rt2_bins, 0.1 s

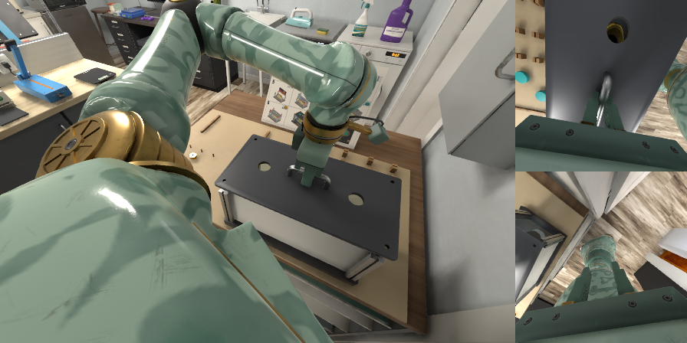R 262 -121 1187, 0 0 -100, -17 -99 0, 38. L 332 231 1079, 0 0 -100, -86 -51 0, 12. Base. Head 57 49. Camera 95 66 1411, 35 55 -76, 84 -54 0

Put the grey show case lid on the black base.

0 128 128 128 128 128 128 167 128 129 128 129 130 128 255 128 128 128 128 128
